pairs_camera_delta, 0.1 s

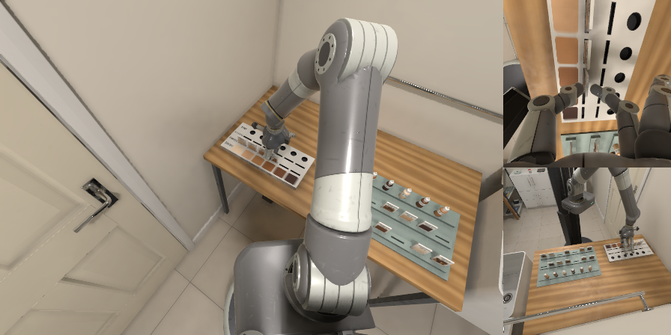R 99 -66 1002, 7 46 88, 56 -75 35, 10, tips 0 -18 176, 30 117 163, 0 16 178, -30 121 160. Base. Camera 894, 0 -55 -84

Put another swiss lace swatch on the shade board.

position x=+30 y=+2 z=-21 rotation rx=-0.1 ry=+0.0 rz=+0.1 grip=+1 thumb thumb_x=+0 thumb_y=+0 thumb_z=+0 index index_x=+0 index_y=+8 index_z=-8 middle middle_x=+0 middle_y=+0 middle_z=+0 ring ring_x=+0 ring_y=+2 ring_z=-2 | base forward=+0 left=+0 turn_left=+0.0
